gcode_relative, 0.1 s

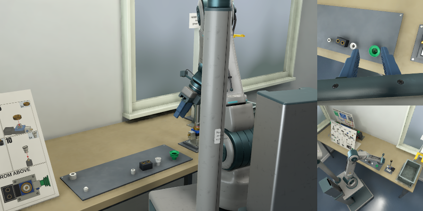R 519 -18 187, 21 44 -87, 58 -77 -25, 38. Base. Camera -665 463 610, 91 -30 -29, -31 -95 1

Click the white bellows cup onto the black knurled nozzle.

G91 G1 X-9.0 Y12.2 Z-16.0 A0.8 B-3.7 C4.0 S38.2
